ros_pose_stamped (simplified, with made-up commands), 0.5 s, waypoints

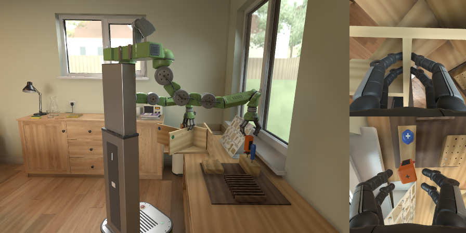R 539 -566 981, 0 1 -100, -72 70 1, 62, tips 19 -39 146, 18 39 147, -18 39 147, -18 -39 147. L 507 -50 913, 0 0 -100, 3 -100 0, 8, tips 18 10 146, 18 -14 147, -18 -14 147, -18 10 146. Base. Camera -745 -1134 1362, 69 69 -20, 71 -70 1
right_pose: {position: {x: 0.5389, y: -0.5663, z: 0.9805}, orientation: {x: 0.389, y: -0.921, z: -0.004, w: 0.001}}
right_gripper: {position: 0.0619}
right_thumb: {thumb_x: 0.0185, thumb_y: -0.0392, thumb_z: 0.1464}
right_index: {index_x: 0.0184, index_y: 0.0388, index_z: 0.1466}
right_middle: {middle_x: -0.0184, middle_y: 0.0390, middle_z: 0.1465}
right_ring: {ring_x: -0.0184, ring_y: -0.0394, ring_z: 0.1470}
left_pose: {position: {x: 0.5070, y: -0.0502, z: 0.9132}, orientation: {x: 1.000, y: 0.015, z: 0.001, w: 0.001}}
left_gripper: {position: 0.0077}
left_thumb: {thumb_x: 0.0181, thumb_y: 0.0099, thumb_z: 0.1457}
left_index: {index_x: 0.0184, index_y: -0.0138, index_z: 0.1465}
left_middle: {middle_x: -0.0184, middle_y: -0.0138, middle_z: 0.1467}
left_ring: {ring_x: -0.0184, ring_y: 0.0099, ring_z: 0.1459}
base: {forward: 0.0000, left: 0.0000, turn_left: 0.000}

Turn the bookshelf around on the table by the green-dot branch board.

right_pose: {position: {x: 0.5373, y: -0.5658, z: 0.9816}, orientation: {x: 0.389, y: -0.921, z: -0.004, w: 0.000}}
right_gripper: {position: 0.0624}
right_index: {index_x: 0.0184, index_y: 0.0392, index_z: 0.1466}
right_middle: {middle_x: -0.0184, middle_y: 0.0388, middle_z: 0.1466}
right_ring: {ring_x: -0.0184, ring_y: -0.0393, ring_z: 0.1471}
left_pose: {position: {x: 0.5060, y: -0.0498, z: 0.9129}, orientation: {x: 1.000, y: 0.014, z: 0.002, w: 0.000}}
left_gripper: {position: 0.0129}
left_thumb: {thumb_x: 0.0181, thumb_y: 0.0132, thumb_z: 0.1459}
left_index: {index_x: 0.0184, index_y: -0.0169, index_z: 0.1469}
left_middle: {middle_x: -0.0184, middle_y: -0.0168, middle_z: 0.1470}
left_ring: {ring_x: -0.0184, ring_y: 0.0119, ring_z: 0.1465}
base: {forward: 0.0000, left: -0.0001, turn_left: 0.000}
